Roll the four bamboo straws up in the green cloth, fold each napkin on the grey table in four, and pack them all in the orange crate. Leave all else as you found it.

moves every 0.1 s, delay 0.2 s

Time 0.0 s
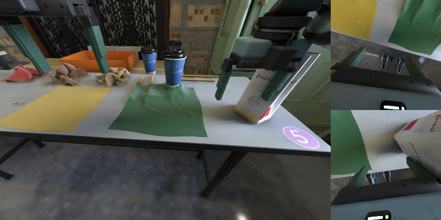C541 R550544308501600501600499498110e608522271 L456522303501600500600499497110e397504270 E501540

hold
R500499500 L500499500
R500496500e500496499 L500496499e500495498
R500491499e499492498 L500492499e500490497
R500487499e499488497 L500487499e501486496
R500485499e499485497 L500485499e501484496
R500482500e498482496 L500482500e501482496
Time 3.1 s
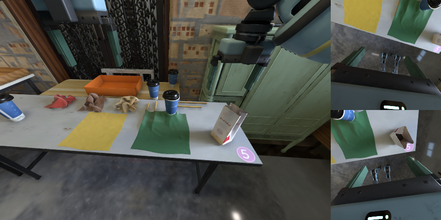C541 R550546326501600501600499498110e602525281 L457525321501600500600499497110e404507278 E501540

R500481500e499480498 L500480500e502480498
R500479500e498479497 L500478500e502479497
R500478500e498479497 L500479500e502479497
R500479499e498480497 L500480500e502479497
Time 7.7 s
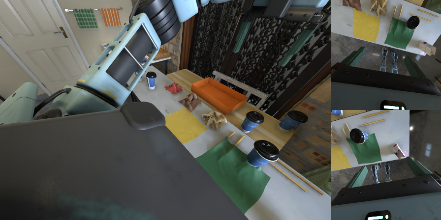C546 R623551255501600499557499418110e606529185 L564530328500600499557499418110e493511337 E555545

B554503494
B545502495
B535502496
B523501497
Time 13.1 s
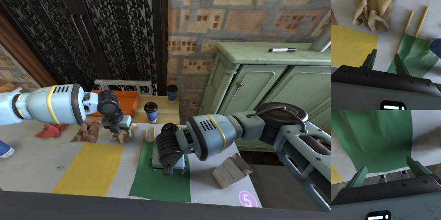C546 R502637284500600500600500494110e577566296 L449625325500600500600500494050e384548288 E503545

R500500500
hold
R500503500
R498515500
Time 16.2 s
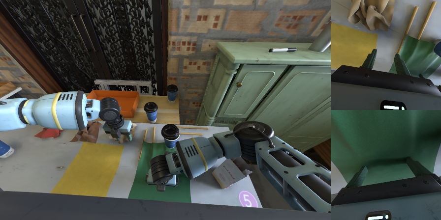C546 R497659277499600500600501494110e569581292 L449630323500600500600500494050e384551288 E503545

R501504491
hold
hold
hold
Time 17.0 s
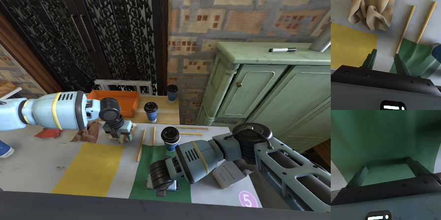C546 R497659274499600500600501494110e569582291 L449630323500600500600500494050e384551288 E503545

hold
hold
hold
hold
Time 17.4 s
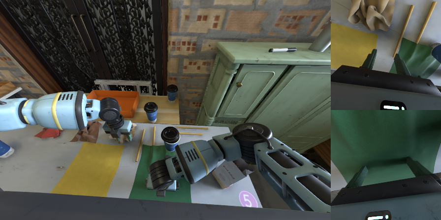C546 R497659274499600500600501494110e569582291 L449630323500600500600500494050e384551288 E503545

L504501500498495496508
L508502500496490492515
L509503501495488490500
L509503501495487489507
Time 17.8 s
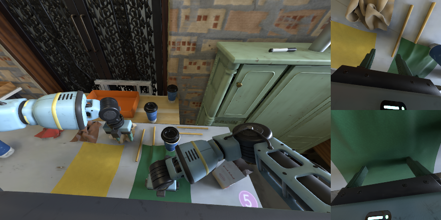C546 R497659274499600500600501494110e569582291 L450630323504600498600496499064e384551288 E503545

L509502500495487489500
L509502500495487489508
L510502501495488489500e495505495
L510502501495488489507e496505495
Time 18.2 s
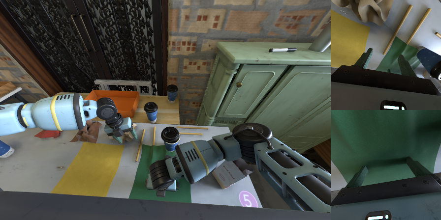C546 R497659274499600500600501494110e569582291 L454631323521598493596481519079e382554286 E503545

L509502501495488489500e495507494
L509502501495488489508
L509502501495487489500
L509501501495487489508
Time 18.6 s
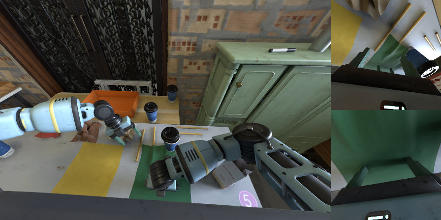C546 R497660274499600500600501494110e569582291 L458632324538592491587468538094e380557283 E503545

L509502501495488490500
L509502502495488490507
L509501502495488489500
L509501502494488489500
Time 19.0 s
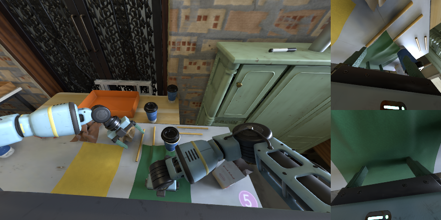C546 R497660274499600500600501494110e569582291 L462633324554584493572459556109e378561280 E503545

L510502500492489490500
L512503499490491491500
L513504499489493491500
L513503500488494491500
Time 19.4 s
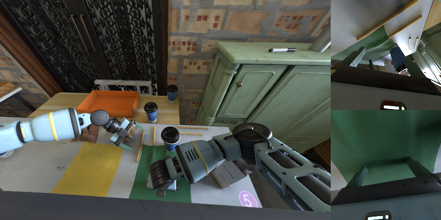C546 R497660274499600500600501494110e569582291 L466633325567574495554456571110e376566278 E503545

L512503499488493491500
L512503499489493491500
L512503499489493491500
L512503500488493491500
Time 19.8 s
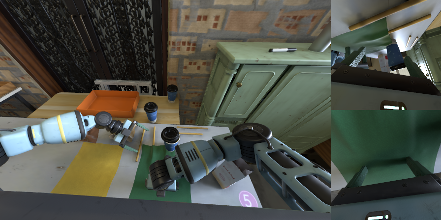C546 R497660274499600500600501494110e569582291 L471635325577563490541463584110e379571278 E503545

L512503500488493491500e506512500
L513503500489493491500
L512503500489492491500
L512503500488493491500
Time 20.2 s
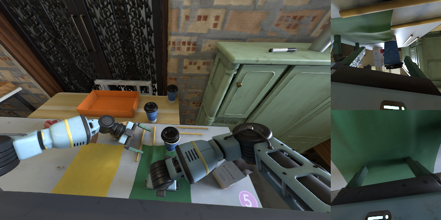C546 R497659274499600500600501494110e569582291 L477636325586550488527474593110e382577278 E503545

L512503500488493491500e508522493
L512503501489493491500e508525490
L512503500489493491500e508525489
L511502501489493492500e508522490
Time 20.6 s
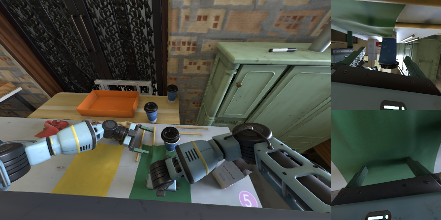C546 R497660274499600500600501494110e569582291 L482637325593536491514489598110e385585277 E503545

L507501501493495495500
hold
L500500500
hold
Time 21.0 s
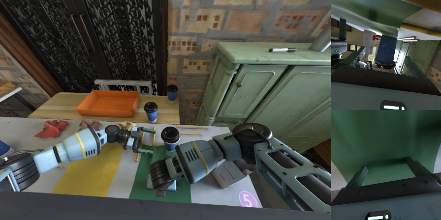C546 R497659274499600500600501494110e569582291 L486638325596526494506500600110e388593273 E503545

hold
hold
L513502501e509509501
L526504501e518514503
L532505500e521512507
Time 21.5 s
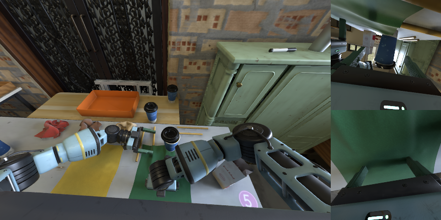C546 R497659274499600500600501494110e569582291 L486638325596526494506500600110e388594273 E503545

L530504502e520507509
L530506501500500500500e520507510
L530504502
L530505501
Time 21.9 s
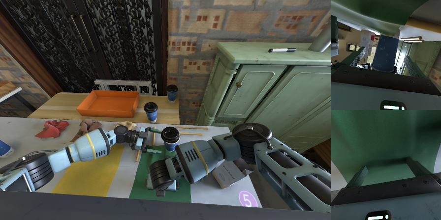C546 R497660274499600500600501494110e569582291 L498640325596526494506500600110e396599275 E503545

L528504501
L517503500
hold
L500500501
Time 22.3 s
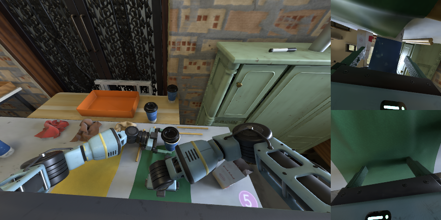C546 R497659274499600500600501494110e569582291 L511642325596526494506500600110e405601279 E503545

hold
L500500500500500500497
hold
L500500500500500500497
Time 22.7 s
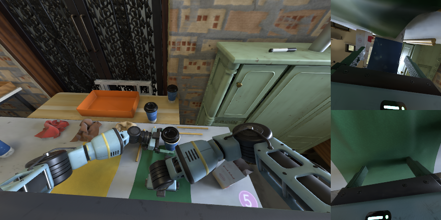C546 R497660274499600500600501494110e569582291 L512642326596526494506500600110e406602279 E503545

hold
L500500500500500500497
hold
L500500500500500500497
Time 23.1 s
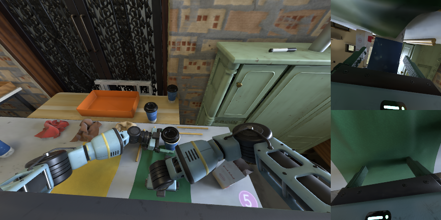C546 R497659274499600500600501494110e569582291 L512642326596526494506500600101e406602279 E503545

hold
L500500500500500500497
hold
L500500500500500500497
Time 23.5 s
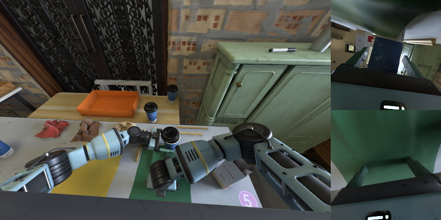C546 R497659274499600500600501494110e569582291 L512642326596526494506500600095e406602279 E503545

hold
L500500500500500500497
hold
L500500500500500500497
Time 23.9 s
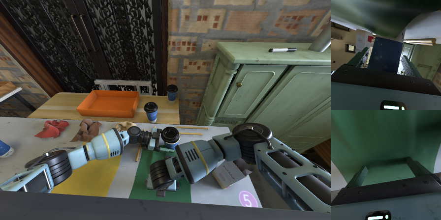C546 R497659274499600500600501494110e569582291 L512642326596526494506500600089e406602279 E503545

hold
L500500500500500500497
hold
L500500500500500500497
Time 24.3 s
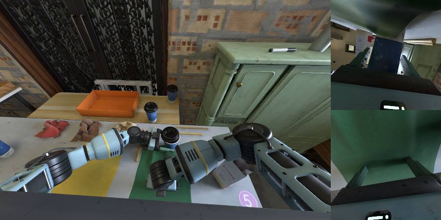C546 R497659274499600500600501494110e569582291 L512642325596526494506500600083e406602279 E503545

hold
L500501500500500500497
hold
L500500501500500500497
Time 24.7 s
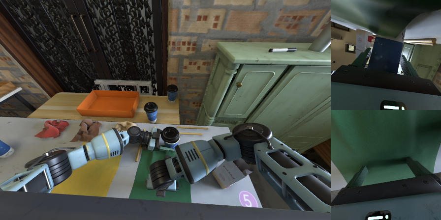C546 R497659274499600500600501494110e569582291 L512642325596526494506500600080e406602279 E503545

hold
L500500501500500500497
hold
hold
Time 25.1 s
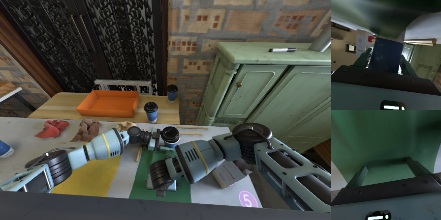C546 R497659274499600500600501494110e569582291 L512642325596526494506500600075e406602279 E503545

L500500501500500500497
hold
hold
L500495502500499500497
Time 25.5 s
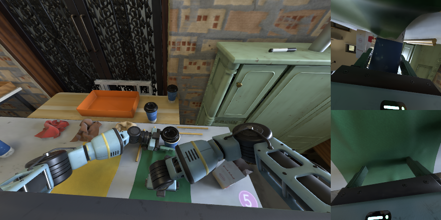C546 R497660274499600500600501494110e569582291 L512642325596526494506500600073e406602279 E503545

L500490502
L500487502
L500488502
L500491502
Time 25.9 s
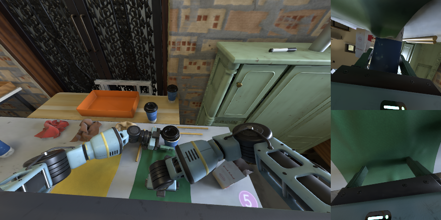C546 R497659274499600500600501494110e569582291 L512640326596526494506501600071e405601279 E503545

hold
hold
hold
hold
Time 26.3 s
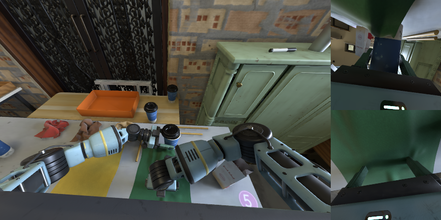C546 R497659274499600500600501494110e569582291 L512637326596526494506501600071e404599280 E503545

L500499500501500499497
hold
L500501502500500500500
L500503504
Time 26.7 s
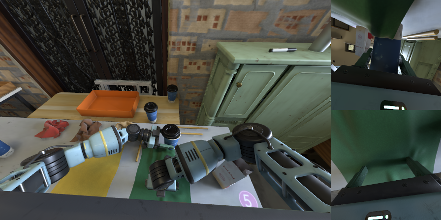C546 R497659274499600500600501494110e569582291 L512637326596526494506500600071e404599280 E503545

R501505498 L500504505
L499505505
R501506498 L499504505
hold
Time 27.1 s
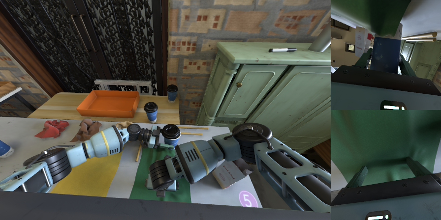C546 R497660274499600500600501494110e569582291 L512639327596526494506501600071e405600280 E503545

hold
hold
L500499505
L500499507
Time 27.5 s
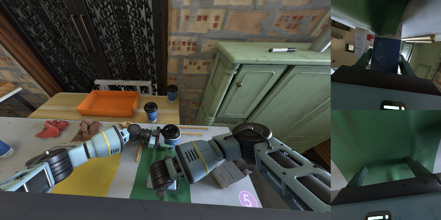C546 R497660274499600500600501494110e569582291 L512640327596526494506501600070e406601280 E503545

L499499508
L499499508
hold
hold
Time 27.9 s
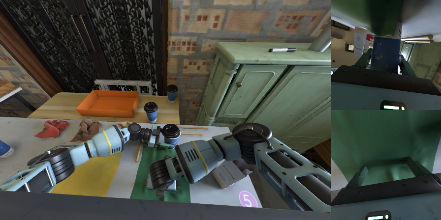C546 R497660274499600501600501494110e569582291 L512640329596526493506501600071e407601281 E503545

hold
L499499505
L499499507
L499499509
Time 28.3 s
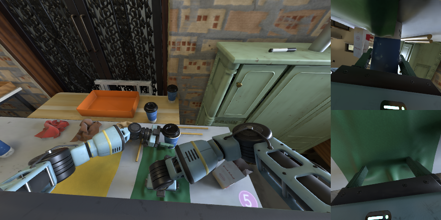C546 R497660274499600501600501494110e569582291 L512640329596526493506501600071e408601281 E503545

L499499509
hold
hold
hold
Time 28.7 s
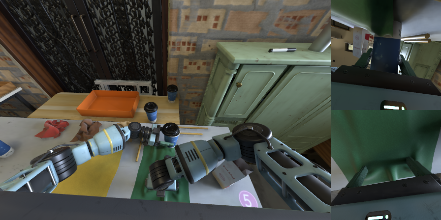C546 R497660274499600501600501494110e569582292 L512640331596526493507502600071e409601282 E503545

R501505503
R501505508e499497501
R501504511
R501503512
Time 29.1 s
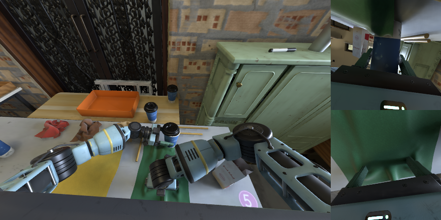C546 R497660275499600500600501494110e569582292 L512640331596526494506501600071e409601282 E503545

R503497511
R506490509
R506485508
R506486509501500500500
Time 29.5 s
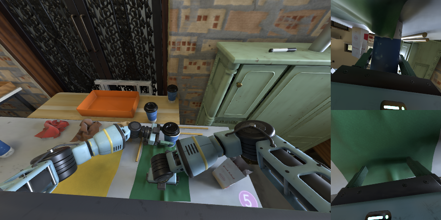C546 R497659279500600500600500494110e570580292 L512640332596526494506500600070e409601282 E503545

R509491515507501502500 L500498500
R514497522514502504500 L500496500
R516500524516502505500e521494499 L501495500
R515499525517502506500e521495498 L501495500
